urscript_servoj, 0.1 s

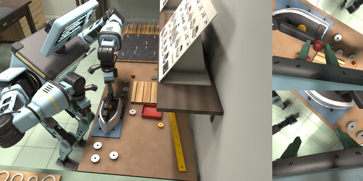R joints 141 51 -86 127 -73 96 5, 405 -200 110, -1 0 -100, 95 -30 -1, 97. L joints 166 7 -110 91 130 -78 104, 464 -20 163, -1 0 -100, -52 85 0, 39. Torso joints 257. Base. Camera 936 -736 862, -31 70 -65, 92 40 -1
servoj([2.4638, 0.8876, -1.5072, 2.2214, -1.2657, 1.6817, 0.0875]) # right
rq_move(30) # right
servoj([2.8887, 0.1215, -1.9249, 1.5939, 2.2736, -1.3577, 1.8201]) # left
rq_move(165) # left
set_torso([0.257])
set_base([0.000, 0.000, 0.0000])

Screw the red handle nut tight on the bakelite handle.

servoj([2.4627, 0.8871, -1.5080, 2.2198, -1.2668, 1.6813, 0.0862]) # right
servoj([2.8122, 0.1445, -1.8326, 1.5925, 2.1875, -1.4252, 1.7935]) # left
rq_move(250) # left
set_base([0.000, 0.000, -0.0001])
